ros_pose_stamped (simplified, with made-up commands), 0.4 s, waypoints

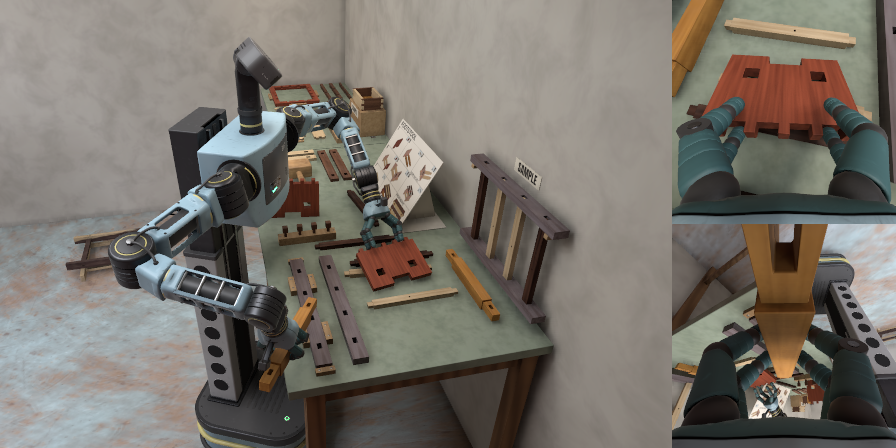R 280 -442 148, -1 44 -90, -100 2 2, 23, tips 18 -19 130, 19 20 130, -19 20 130, -19 -19 130. L 415 137 80, 42 -56 -72, -80 -60 0, 82, tips 19 49 131, 19 -49 131, -19 -53 130, -19 53 130. Base. Camera 596 -1245 1010, -20 82 -53, 97 24 0
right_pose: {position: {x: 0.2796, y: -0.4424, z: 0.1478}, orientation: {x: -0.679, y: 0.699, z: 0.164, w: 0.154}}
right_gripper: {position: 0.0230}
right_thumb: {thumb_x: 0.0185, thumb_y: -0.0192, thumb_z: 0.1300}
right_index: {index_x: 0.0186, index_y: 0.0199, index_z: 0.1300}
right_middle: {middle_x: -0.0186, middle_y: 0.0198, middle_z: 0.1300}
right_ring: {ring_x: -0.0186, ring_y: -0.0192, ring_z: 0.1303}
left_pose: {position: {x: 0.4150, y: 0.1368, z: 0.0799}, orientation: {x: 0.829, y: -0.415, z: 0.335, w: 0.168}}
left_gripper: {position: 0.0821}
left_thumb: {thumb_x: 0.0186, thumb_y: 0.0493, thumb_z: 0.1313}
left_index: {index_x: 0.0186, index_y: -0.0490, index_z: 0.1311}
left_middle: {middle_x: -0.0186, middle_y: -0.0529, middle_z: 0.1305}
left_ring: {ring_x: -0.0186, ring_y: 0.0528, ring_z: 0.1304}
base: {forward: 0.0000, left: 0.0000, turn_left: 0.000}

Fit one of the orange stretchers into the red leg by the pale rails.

right_pose: {position: {x: 0.2793, y: -0.4423, z: 0.1485}, orientation: {x: -0.679, y: 0.699, z: 0.166, w: 0.155}}
right_gripper: {position: 0.0084}
right_thumb: {thumb_x: 0.0185, thumb_y: 0.0051, thumb_z: 0.1196}
right_index: {index_x: 0.0186, index_y: -0.0221, index_z: 0.1010}
right_middle: {middle_x: -0.0186, middle_y: -0.0222, middle_z: 0.1001}
right_ring: {ring_x: -0.0186, ring_y: 0.0218, ring_z: 0.1043}
left_pose: {position: {x: 0.4328, y: 0.1073, z: 0.1208}, orientation: {x: 0.872, y: -0.446, z: 0.178, w: 0.092}}
left_gripper: {position: 0.0826}
left_thumb: {thumb_x: 0.0186, thumb_y: 0.0498, thumb_z: 0.1313}
left_index: {index_x: 0.0186, index_y: -0.0501, index_z: 0.1309}
left_middle: {middle_x: -0.0186, middle_y: -0.0395, middle_z: 0.1314}
left_ring: {ring_x: -0.0186, ring_y: 0.0391, ring_z: 0.1324}
base: {forward: 0.0000, left: 0.0001, turn_left: 0.000}
